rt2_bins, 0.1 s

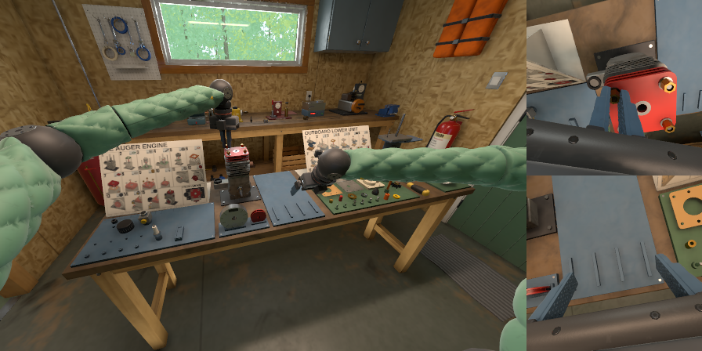R 647 -337 126, 57 0 -82, -1 -100 0, 106. L 894 -64 248, 0 0 -100, -43 -90 0, 12. Base. Camera 150 -28 518, 83 -22 -50, -26 -97 0

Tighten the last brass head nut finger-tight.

0 128 128 128 128 128 128 10 128 128 128 128 128 128 192 128 128 128
